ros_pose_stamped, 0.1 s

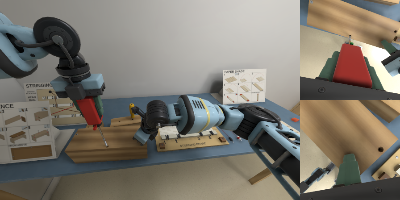R 441 10 133, 22 32 -92, 83 -56 1, 0. L 427 156 325, 0 1 -100, 5 -100 -1, 42. Base. Camera 157 -9 547, 82 -8 -57, -10 -99 0
right_pose: {position: {x: 0.4407, y: 0.0101, z: 0.1328}, orientation: {x: -0.865, y: -0.460, z: -0.178, w: 0.091}}
right_gripper: {position: 0.0000}
left_pose: {position: {x: 0.4274, y: 0.1564, z: 0.3252}, orientation: {x: -1.000, y: -0.027, z: 0.001, w: 0.003}}
left_gripper: {position: 0.0418}
base: {forward: 0.0000, left: 0.0000, turn_left: 0.000}

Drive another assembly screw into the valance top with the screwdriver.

right_pose: {position: {x: 0.4400, y: 0.0102, z: 0.1169}, orientation: {x: -0.867, y: -0.460, z: -0.168, w: 0.090}}
left_pose: {position: {x: 0.4295, y: 0.1573, z: 0.3212}, orientation: {x: -1.000, y: -0.027, z: 0.001, w: -0.001}}
left_gripper: {position: 0.0318}
base: {forward: -0.0001, left: 0.0000, turn_left: 0.000}
